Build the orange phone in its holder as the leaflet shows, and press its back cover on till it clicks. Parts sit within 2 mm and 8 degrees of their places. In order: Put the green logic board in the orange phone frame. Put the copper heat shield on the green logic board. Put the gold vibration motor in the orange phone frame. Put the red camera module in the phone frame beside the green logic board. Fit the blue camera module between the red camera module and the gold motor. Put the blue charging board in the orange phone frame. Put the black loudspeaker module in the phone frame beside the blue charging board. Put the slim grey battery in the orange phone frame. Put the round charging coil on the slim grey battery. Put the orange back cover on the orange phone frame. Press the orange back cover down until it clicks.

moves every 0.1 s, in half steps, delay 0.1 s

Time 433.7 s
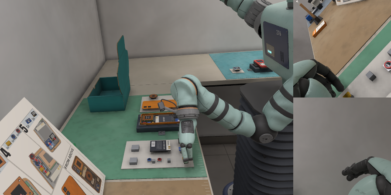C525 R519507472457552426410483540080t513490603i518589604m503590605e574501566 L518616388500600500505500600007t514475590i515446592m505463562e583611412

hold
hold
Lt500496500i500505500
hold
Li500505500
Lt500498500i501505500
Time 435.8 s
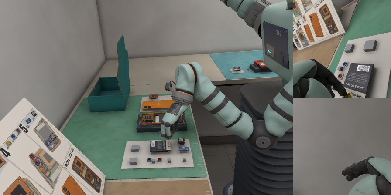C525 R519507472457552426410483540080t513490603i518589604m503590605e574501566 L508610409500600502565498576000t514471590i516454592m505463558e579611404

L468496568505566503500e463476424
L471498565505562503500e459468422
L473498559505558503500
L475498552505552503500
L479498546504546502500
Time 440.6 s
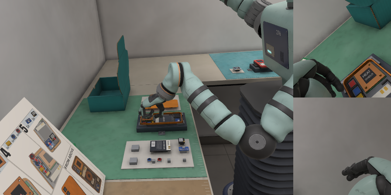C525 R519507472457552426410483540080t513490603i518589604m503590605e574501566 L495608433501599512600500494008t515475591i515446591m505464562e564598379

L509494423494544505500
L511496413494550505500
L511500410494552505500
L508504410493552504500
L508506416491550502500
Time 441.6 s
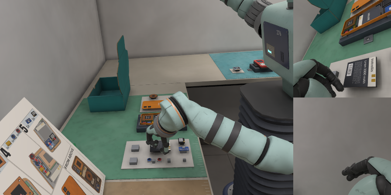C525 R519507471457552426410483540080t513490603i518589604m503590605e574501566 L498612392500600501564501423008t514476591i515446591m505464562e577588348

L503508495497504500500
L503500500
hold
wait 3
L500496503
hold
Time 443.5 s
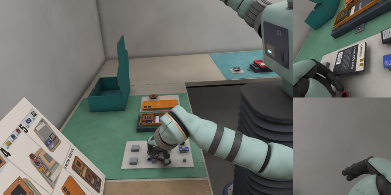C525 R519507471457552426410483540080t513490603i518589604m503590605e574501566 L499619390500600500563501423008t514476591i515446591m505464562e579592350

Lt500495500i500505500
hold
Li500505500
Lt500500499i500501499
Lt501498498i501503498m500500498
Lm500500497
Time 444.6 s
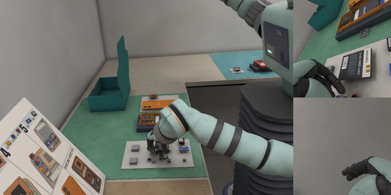C525 R519507471457552426410483540080t513490603i518589604m503590605e574501566 L498614392500600500565500424002t515472590i515451591m505464560e578590349

L485474567501466504500t500495501i500504501e476514530
L482484588502456506500i500504501e471526550
L478488599505450506500t500496500i501505500e467528564
L482492588505456506500t500496499i501504499
L493494548503476503500t500496499
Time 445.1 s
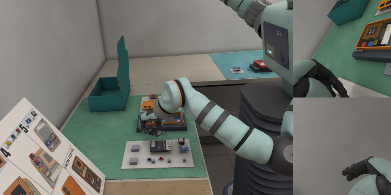C525 R519507472457552426410483540080t513490603i518589604m503590605e574501566 L493609413496600502588505453000t515467591i516456592m506464562e571593358

Lt500499499i500502499
Lt500499498i500503498m500500498
Lm500500497
L503494495500496500500t500499499i500502499m500500498
L506490485500490500500t500503500i499496500m500500501
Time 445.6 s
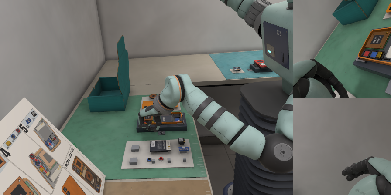C525 R519507471457552426410483540080t513490603i518589604m503590605e574501566 L492609416495600502591506459000t514467590i516457591m506464560e569595363

L512488467500482497500t500507501i499491501
L519490448499472496500t500508501i499490500m500500502
L523498434499464496500
L524504426499460496500
L524510431499462496500t500501500
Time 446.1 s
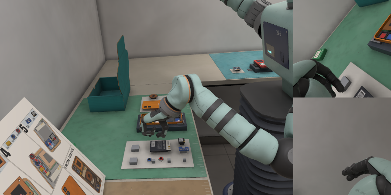C525 R519507472457552426410483540080t513490603i518589604m503590605e574501566 L496608403497600501599503483006t514474591i515447591m506464562e574595358

L521514444499470496500
L514518460497478497500
L508518478499488498500
L505514491500494500500
hold
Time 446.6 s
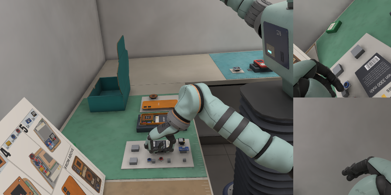C525 R519507471457552426410483540080t513490603i518589604m503590605e574501566 L500613391500600500600500505007t514475591i515446591m506464562e581596353

hold
hold
L501504502500510500500
L501510502500516500500
L503516500500512500500
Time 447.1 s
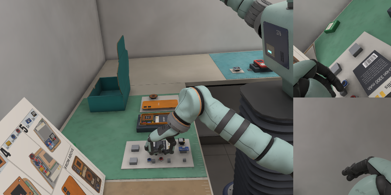C525 R519507472457552426410483540080t513490603i518589604m503590605e574501566 L500615391500600500600500501007t514475591i515446591m506464562e582596353

L503516500
L501512502500502500500
L501508502
hold
hold
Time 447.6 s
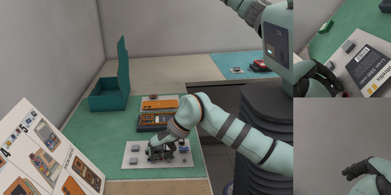C525 R519507472457552426410483540080t513490603i518589604m503590605e574501566 L500619391500600500600500497007t514475591i515446591m506464562e584597353

L502498499
hold
Lt500497500i500502500
Lt500495500i500505500
hold
Lt500501499i500501499
Lt500498498i500502498m500500499
Li500502499m500500497
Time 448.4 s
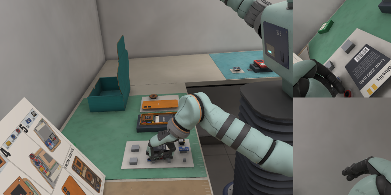C525 R519508472457552426410483540080t513490603i518589604m503590605e574501566 L500619391500600500600500497003t515472590i515449591m506464562e584597353

L502496499
L502486499m500500497
L503474500i500502500m500500497
L499464511t500499500
L495458525501500502500t500498500m500500498
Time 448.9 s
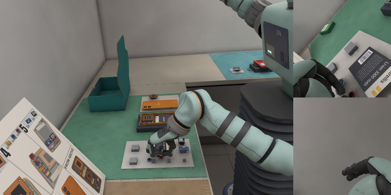C525 R519507471457552426410483540080t513490603i518589604m503590605e574501566 L500615391500600500600500497000t515470589i515452591m506464557e583596352

L488466551501500504500t499497501i500503501m499500505
L480478576501500504500i500504501
L476488593502502506500t500497501
L475492599504502507500t500497501i500504500
L485494564t500496500
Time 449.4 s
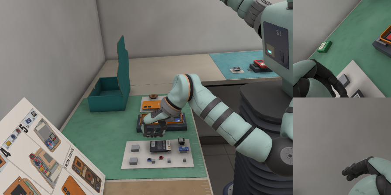C525 R519508472457552426410483540080t513490603i518589604m503590605e574501566 L495610410496600502600504496000t514467590i516455592m505464561e572596362

L498494523t500500499i500502499
Lt501498499i501504498m500500499
Lm500500498
L502498499m500500498
Lm500500498
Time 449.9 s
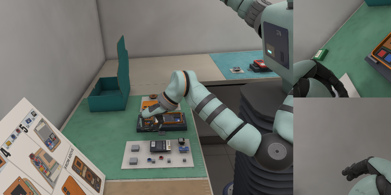C525 R519507471457552426410482540080t513490603i518589604m503590605e574501566 L493609415495600503600505496000t515466591i516457592m505464560e569597367

L503496497t500498499i500502498
L507490484499502498500t500501499i500498499
L512488464499506498500t500506500i499492499m500500502
L520492437497510497500t500510501i499489500m500500504
L526500419498510494500t500508500m500500502
L526510421498510494500m500500502
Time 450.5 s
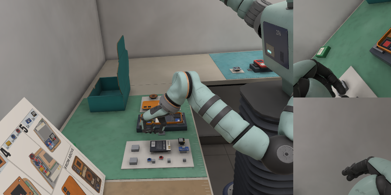C525 R519507472457552426410483540080t513490603i518589604m503590605e574501566 L496608407496600501600504492001t515471591i515450591m505464561e572596361

L519518435497510497500t500502500
L512522459499506498500
L506520479499502498500
L503510495
hold
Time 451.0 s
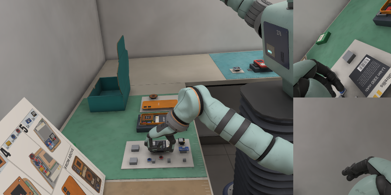C525 R519507471457552426410483540080t513490603i518589604m503590605e574501566 L500613392500600500599500485008t514476591i515446592m505464563e582594351

hold
L503498500
L503504500500502500500
L502510499500504500500
L502516499502504499500
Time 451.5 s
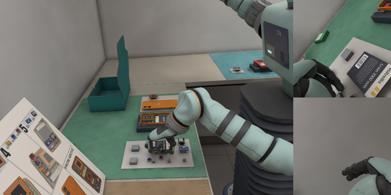C525 R519507471457552426410483540080t513490603i518589604m503590605e574501566 L500615392500600500599500484008t514476591i515446592m505464563e582595351

L503516500
L503512500
L503508500
hold
hold
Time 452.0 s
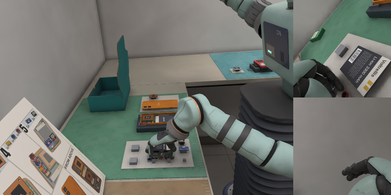C525 R519507472457552426410483540080t513490603i518589604m503590605e574501566 L500619392501600501598500482008t515476591i515446592m505464563e584596351

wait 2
Lt500497500i500503500
Lt500495500i500505500
Li500505500
Li501505500
Li501505500
Lt499502499i500501499
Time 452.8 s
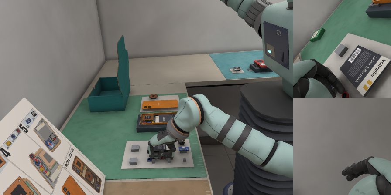C525 R519507472457552426410483540080t513490603i518589604m503590605e574501566 L500619392500600501598500483002t515473591i515451592m505464563e584596351

Lt500499498i500502498m500499498
Lt500499498m500500497
Lt500498499
Li500502500m500500497
L501494502
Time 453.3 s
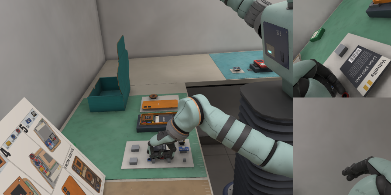C525 R519507471457552426410483540080t513490603i518589604m503590605e574501566 L500619392500600501598500483003t515474590i515452591m505464560e584596351

L501484502t500497500
L500470503
L497460518500498503500
L492458540
L482468572501494504500
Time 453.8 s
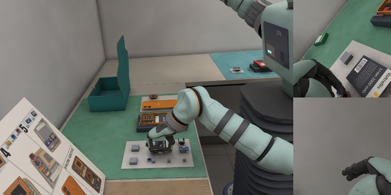C525 R519507471457552426410483540080t513490603i518589604m503590605e574501566 L499613395499600501599501483003t515473591i515452592m505463558e581594351

L474480597502492506500i500503499m500500499e444516570
L471488607504492507500
L471492607504492507500
L476494593504492507500
L480498579504494507500
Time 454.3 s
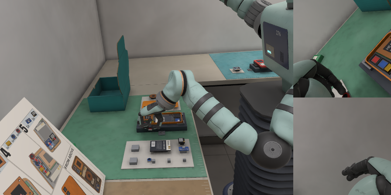C525 R519508472457552426410483540080t513490603i518589604m503590605e574501566 L492609422494600503599506491003t515473591i515452592m505463557e568597369

L484500565502496506500
L488500551501496504500t500497498
L492504535
L495504522501498502500
Li501503498
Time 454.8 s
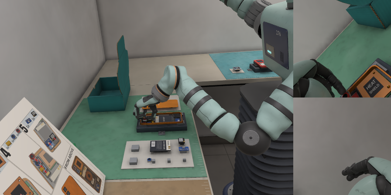C525 R519507472457552426410483540080t513490603i518589604m503590605e574501566 L487610437490599503599510495003t515473591i515452593m505463557e562597382

L501498502501500502500
hold
hold
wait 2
L503498497
hold
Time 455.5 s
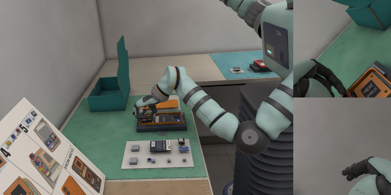C525 R519507472457552426410483540080t513490603i518589604m503590605e574501566 L487611437490599504599511495003t515473590i516452592m505463557e562598383

hold
hold
L502498499502492499500
L499500498503486500500
L499502498503486500500
L502504499503490500500
